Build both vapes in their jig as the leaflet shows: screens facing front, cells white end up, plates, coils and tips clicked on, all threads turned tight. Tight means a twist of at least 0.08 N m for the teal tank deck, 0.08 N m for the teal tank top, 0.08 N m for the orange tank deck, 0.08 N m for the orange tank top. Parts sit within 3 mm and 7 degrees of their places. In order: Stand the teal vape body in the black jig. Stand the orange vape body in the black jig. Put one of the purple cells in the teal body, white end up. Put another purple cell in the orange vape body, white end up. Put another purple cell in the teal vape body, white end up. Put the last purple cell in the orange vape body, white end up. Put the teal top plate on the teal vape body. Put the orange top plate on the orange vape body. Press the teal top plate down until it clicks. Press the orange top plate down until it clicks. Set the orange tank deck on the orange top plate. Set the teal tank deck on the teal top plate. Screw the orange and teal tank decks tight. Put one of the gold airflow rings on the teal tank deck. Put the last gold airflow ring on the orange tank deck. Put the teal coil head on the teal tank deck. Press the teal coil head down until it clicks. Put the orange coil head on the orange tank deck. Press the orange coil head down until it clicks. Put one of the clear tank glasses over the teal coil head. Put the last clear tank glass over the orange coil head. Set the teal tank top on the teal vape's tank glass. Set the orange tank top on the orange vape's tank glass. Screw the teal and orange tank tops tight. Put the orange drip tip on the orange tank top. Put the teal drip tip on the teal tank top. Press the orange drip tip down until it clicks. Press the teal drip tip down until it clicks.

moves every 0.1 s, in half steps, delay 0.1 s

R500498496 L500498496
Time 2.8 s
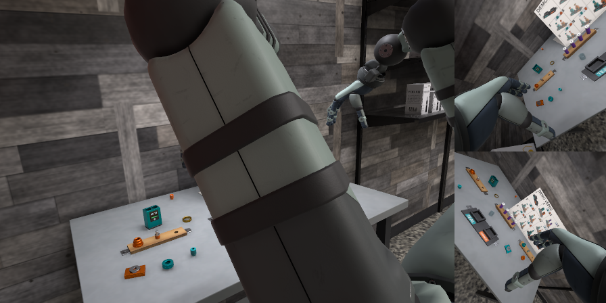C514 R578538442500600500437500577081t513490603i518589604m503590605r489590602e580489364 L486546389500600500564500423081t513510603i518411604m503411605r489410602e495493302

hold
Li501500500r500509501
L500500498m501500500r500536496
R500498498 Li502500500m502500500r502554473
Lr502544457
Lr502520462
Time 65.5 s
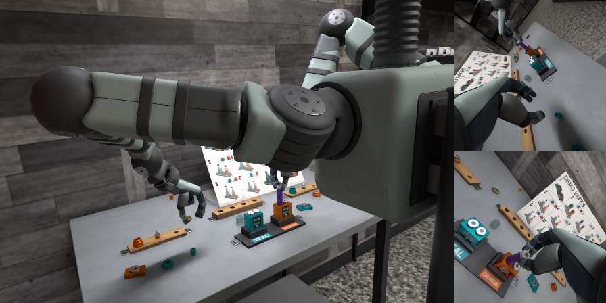C514 R535584455497600501448498586011t513528604i519552605m505550604r492536547e573477446 L470588420500600501430501428029t512481604i519440605m505440605r492466555e450508342

hold
R502516498
R502534498
R502544498
R504544500
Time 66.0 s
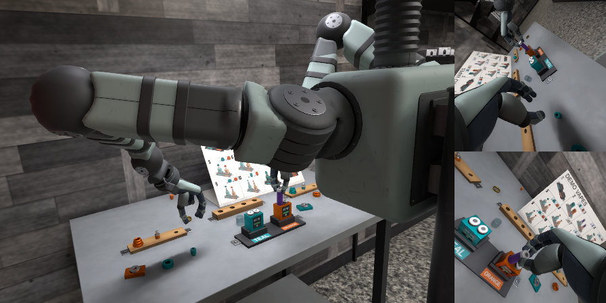C514 R534589455498600501448498586011t513528604i519552606m505550604r492536547e568482447 L471588420500600501430501428029t512481604i519440605m505440605r492466555e450508342

R504534498
R504522498
R504510498
hold
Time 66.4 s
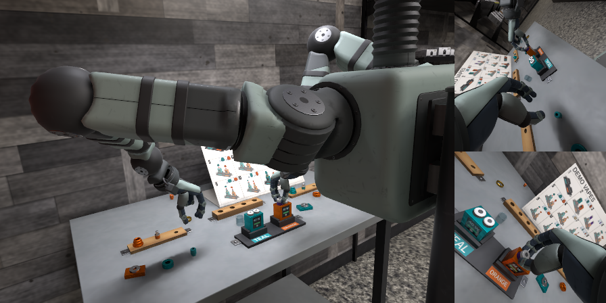C514 R534595455498600501448498586011t513528604i519552606m505550604r492536547e565486448 L470589420500600501430501428029t512481604i519440605m505440605r492466555e450508342

Rt500512496i499492497m500495498
hold
Rt500509497i499494498m500496498 L500500498t500502500i501498500m500498500
Rt500503499i500498499m500499499 L490504493498490500500t500505500i501495500m500495500
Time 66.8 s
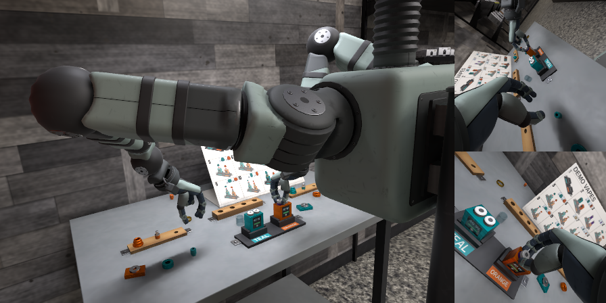C514 R534596455498600501448498586011t513528604i520552605m505551605r492536547e565486448 L470589420500600501430501428029t512481604i520440605m505440605r492466555e450508342

Rt500499500i500501500m500501500 L477510487498478500500t500508500i500492500m500492500
L457518480500464500500i500494500
Ri500501500m500501500 L443526475502454502500
Rt500499500i500501500m500501500 L433530470500446502500
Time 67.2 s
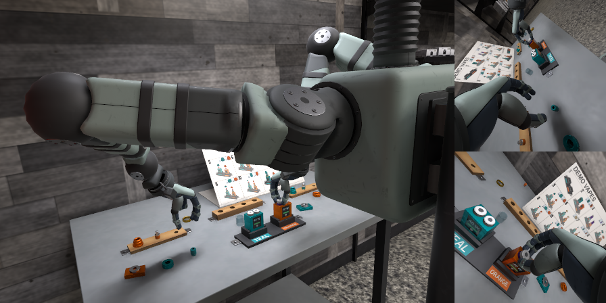C514 R535596455498600501448498586014t513526604i520554605m505552605r492536547e565486448 L463592417501600500445500416043t512488604i520433605m505432605r492466555e450513334

R504494500t500497500i499503500m500503500 L430532468500442500500
R506478504t500493500i499506500m500507500r500499502 L428532468500440500500
R513462511500504500500t500490500i500509500m500510500r500499504 L428532468500440502500
R540470536500514500500t500488500i501510500m500512501r500499504 L431528470500444502500
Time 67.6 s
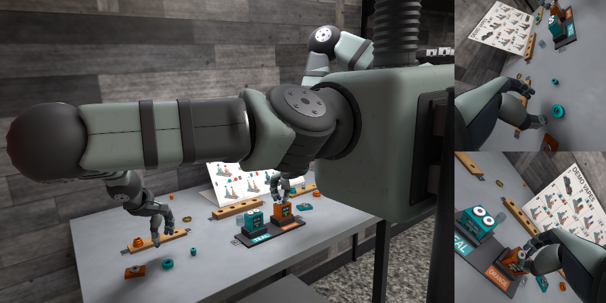C514 R535593455498600502449497586023t513522604i519558605m505557605r492536548e568483448 L448599410501600500484500401045t512489604i520432605m505432605r492466555e453521323

R567492566498524498500t500490500i501508500m500509501r500499505 L441526473500450502500
R582516583498530498500r500499504e559512557 L457520480500462502500
R583530589498532498500r500499504 L473514487500474500500
R578542580498530498500 L486506493500486500500
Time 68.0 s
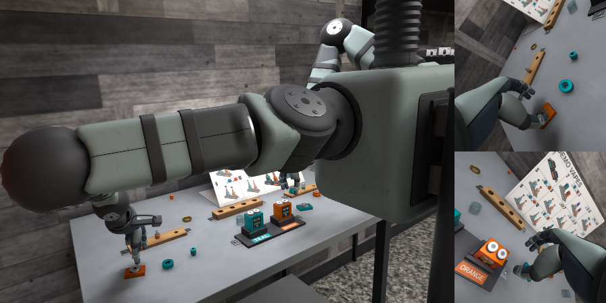C514 R548592469499600501464499593044t513511604i520568605m505567606r492534554e580484458 L436604405500600500517500401045t512489604i520432605m505432605r492466555e454525320

R567548566500524498500
R544550540502516498500
R523544517
R508526504500502500500
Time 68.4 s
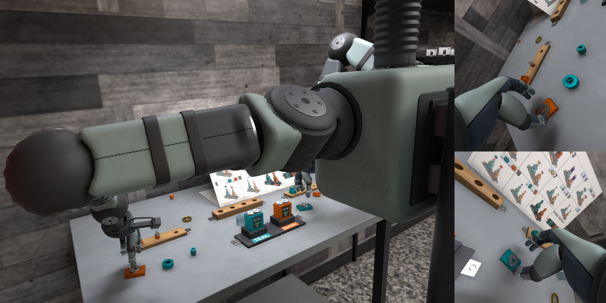C514 R560604481500600500479500598045t513510604i520568605m505567606r492534555e584492465 L435605404500600500521500402045t512489604i520432605m505432605r492466555e454525319

hold
hold
hold
hold
hold
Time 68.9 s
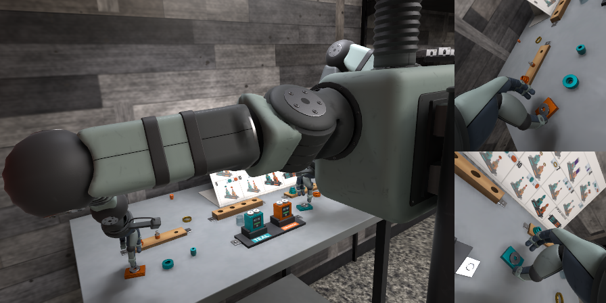C514 R560605481500600500479500598045t513510604i520568605m505567606r492534555e584493466 L435605404500600500521500402045t512489604i520432605m505432605r492466555e454525319

hold
R500500498
hold
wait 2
R502518500 L500518496
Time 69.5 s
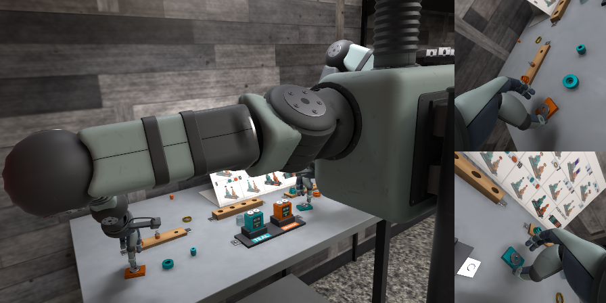C514 R560605481500600500479500598045t513510604i520568605m505567606r492534555e583493466 L435605404500600500521500402045t512489604i520432605m505432605r492466555e454525319

R502536500 L498538494
R502544500 L498544496
R500536500 L500536500500498500500
R502520500 L502520500
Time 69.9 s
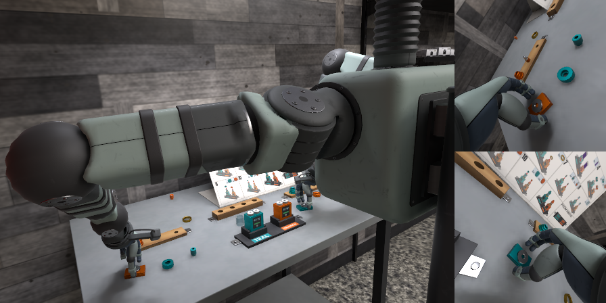C514 R559613481500600500479500598045t513510604i520568605m505567606r492534555e581501467 L434614404500600500521500402045t512489604i520432605m505432605r492466555e452523324

R504506498
hold
hold
hold
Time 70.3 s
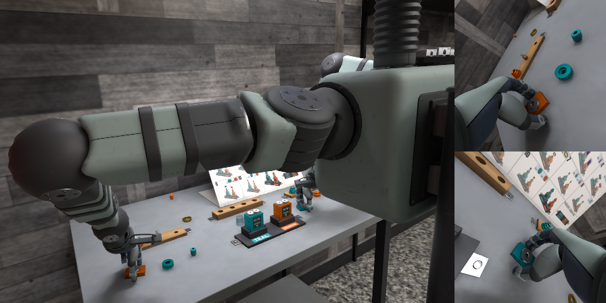C514 R560614481500600500479500598045t513510604i520568605m505567606r492534555e580502468 L434614404500600500521500402045t512489604i520432605m505432605r492466555e452523325

hold
hold
hold
L502496498
hold
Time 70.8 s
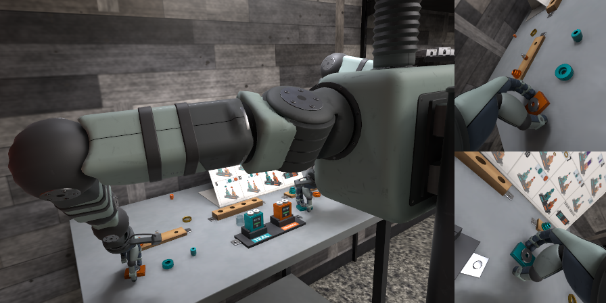C514 R560614481500600500479500598045t513510604i520568605m505567606r492534555e580502468 L434614404500600500521500402045t512489604i520432605m505432605r492466555e452523325

L502498500
hold
Rt500504500i500496500m500496500 Lt500495500i500503500m500503500
Rt500506500i500495500m500495500 L502498498t500494500i500505500m500505500
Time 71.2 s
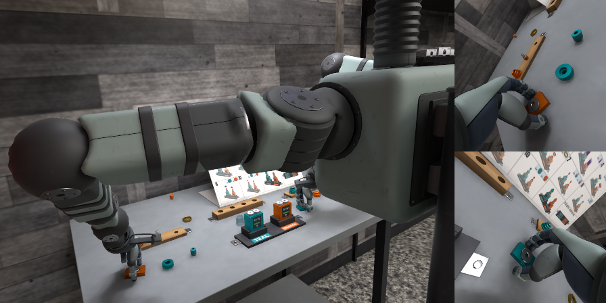C514 R560614481500600500479500598044t513510604i520568605m505567606r492534555e580502468 L434614404500600500521500402045t512489604i520432605m505432605r492466555e452522325

Ri500495500m500495500 Li500505500
Rt500505500i500495500m500494500 Lt500496500i500505500m500505500
Ri500495500m500494500 Lt500496500i500506500m500505500
Rt499504500i500495500m500494500 Lt500496500i500506500m500505500
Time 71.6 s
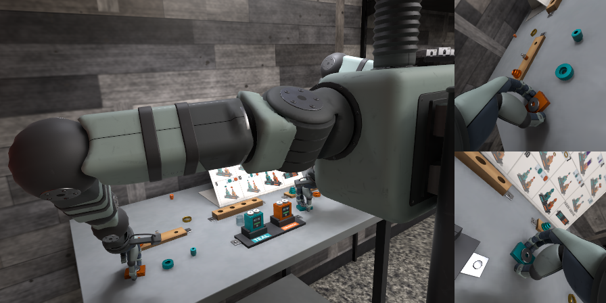C514 R560614481500600500479500598032t513517604i520561605m505560606r492534555e580502468 L434614404500600500521500402032t512483604i520438606m505438605r492466555e452522325

Rt499504500i500494500m500494500 Lt500496500i500506500m500505500
Rt500499500i500494500m501499499 Lt500501500i500501500m500505500
Rt500503500i500498500m500498499 Lt500497499i500503499m500501499
Rt501510498i499498499m500496498r500500498 Lt501490498i499505499m500502499r500500499
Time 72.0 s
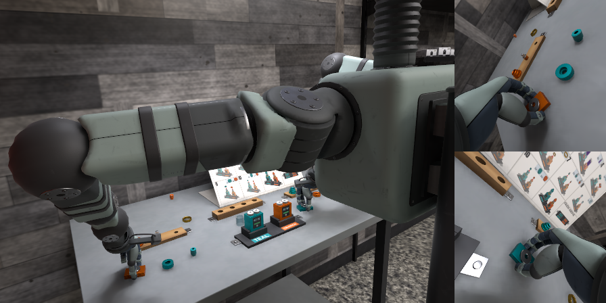C514 R560614481500600500479500598028t512516605i520556606m505557605r492534555e580502468 L434614404500600500521500402028t512483605i520442606m505442605r492466555e452522325

Rt502516496i499496498m500493498 Lt502484496i499507498m500504498r500500497
Rt502516496i499494498r500500497 Lm500505498
R502488500i499492498m500492497 L502484500t501485497i499508498m500507498
R502468500t501514497m499491497r500500498 L502462498r500500498
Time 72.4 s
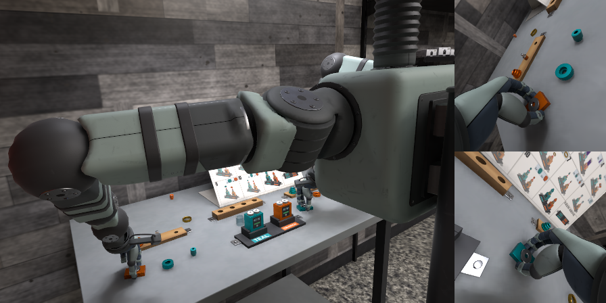C514 R560613481500600500479500598025t513519604i520557605m506557606r492534553e581501467 L434614404500600500521500402025t513480604i520442605m505442605r492466552e452523325

R498440496r500500498 L516438503500510502500r500500498
R491412489500498500500r500500498 L539422512500528500500r500500498
R471406474500494500500e512422465 L561426523500546500500
R448420455500488500500r500500498 L576446530500560500500r500500498
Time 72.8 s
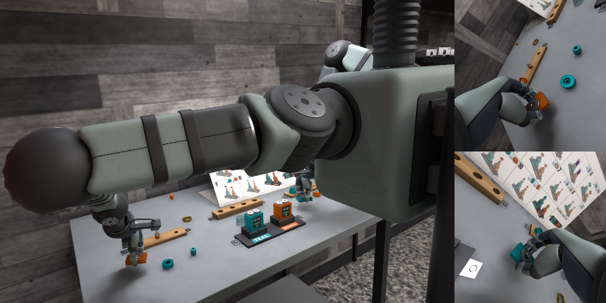C514 R557597479500600500478500597025t513519604i520557605m505556605r492534550e584487462 L441600407500600500503500400025t512480604i520443605m506442605r492466550e454524320

R429444438500484500500 L584462535500568500500
R416466427500482500500 L588468535500570500500
R410480423500482500500t500515496r500501498 L586468533500568500500r500499499e484454567
R410482421500482500500 L584468533500564498500
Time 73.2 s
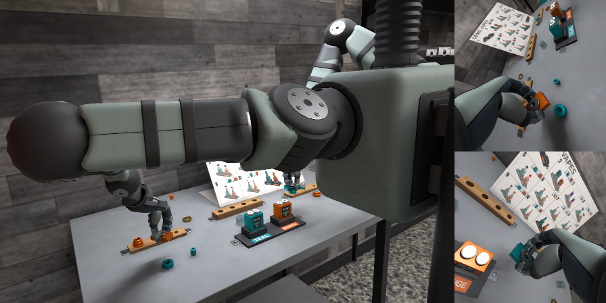C514 R542589467500600500467500595025t513519604i520557605m505556605r492534549e573481450 L456593413500600500461500408025t512480605i520443605m506442605r492466549e451514331

R412482421498480502500 L573474528500554498500
R414482421498480502500e460510462 L553480519500538500500
R418490425500482502500m500493498r500501500e464534490 L533488512500524500500r500499499
R424506432500484500500e462560508 L516492505
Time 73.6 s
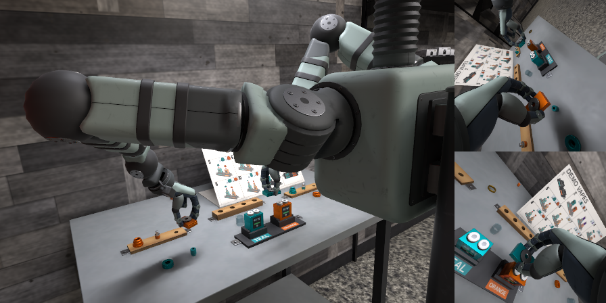C514 R523586451500600500455500589025t513519604i520556605m505556605r492535547e564483442 L469589419500600500432500427025t512480605i520443605m506442605r492465548e450508342

R443522451500488500500e463564512
R469534472e471556510
R493530490500496502500e484540507
Re496520506
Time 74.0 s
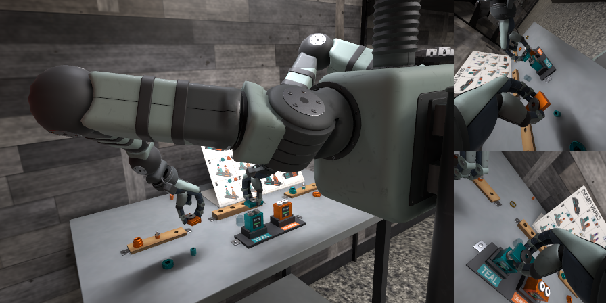C514 R512591442501600500448500586025t512519604i520557605m505556606r492536547e558494444 L470588419500600500430500429025t512480605i520443605m506442605r492465547e450508342

R504502500
hold
hold
hold
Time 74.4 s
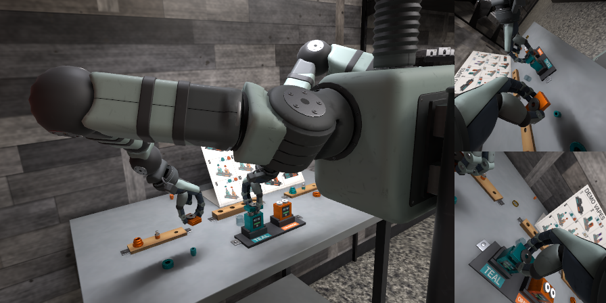C514 R513592442500600500448500585025t512519604i520557605m505556606r492536547e558494445 L470588419500600500430500429025t512480605i520443605m506442605r492465547e450508342

hold
L502500498
hold
hold
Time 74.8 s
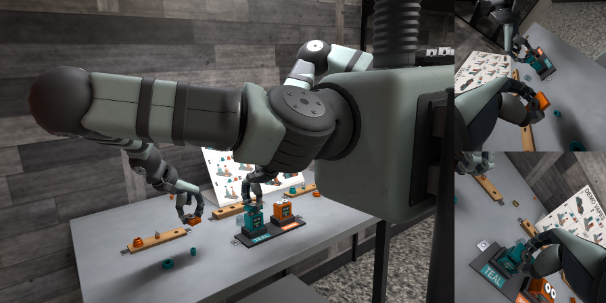C514 R512592442500600500448500585025t512519604i520557605m505556606r492536547e558494445 L470588419500600500430500428025t512480605i520443605m506442605r492465547e450508342

hold
R502502500506500498500
R502504500512498497500
R502506498510498497500
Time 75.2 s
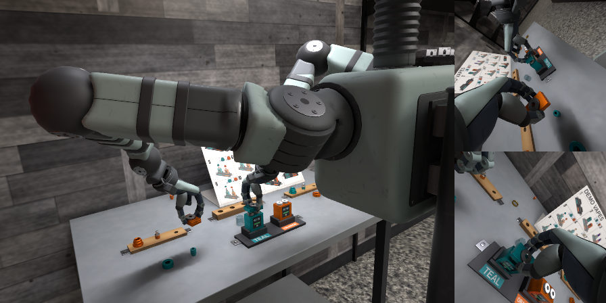C514 R512593442501600504447497585025t512519604i520557605m505556606r492536547e556495442 L470589419500600500430500428025t512480605i520443605m506442605r492465547e450508342

R502504500504498498500
R504506500
R504508500 Lt502485496r499499500
R504510500e496518506
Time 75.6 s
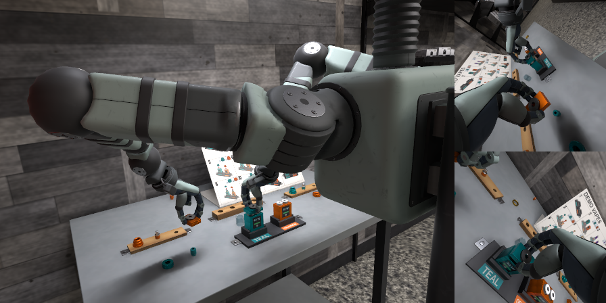C514 R512595442502600506446496584025t512519604i520557605m505556606r492536547e555496442 L470588419500600500430500428025t512480604i520443605m506442605r491464547e450508342

R502508498e497520510
R502504498
hold
Rt502515497i499493498m500492497
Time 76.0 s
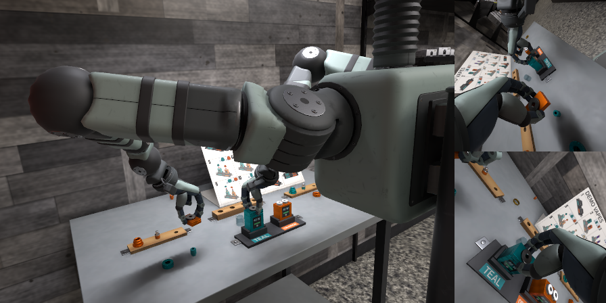C514 R512595442502600506446496584027t512518605i520557606m505557606r492536547e555498443 L470589419500600500430500428025t513480604i520443605m506442605r491464547e450508342

hold
Rt502511498i500495499m500494498
Rt500504500i500498500m500498500
Rt499500500i500501500m500501500
Rt500499500
Ri500501500m500501500
Rt500499500i500501500m500501500
R504498500t500497500i500503500m500503500
Rt500493500i500507500m500508500r500499502
Rt500495500r500499504
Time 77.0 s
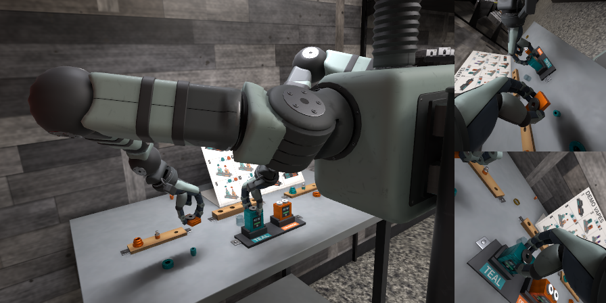C514 R512596442502600506446496584032t512515605i520560605m505560606r492536547e555498443 L470589419500600500430500428025t513480604i520443605m506442605r491464547e450508342

Rt501498500m500504499r500499504
Rt501501500r500499505
Rr500499504
Rt500501500r500499503
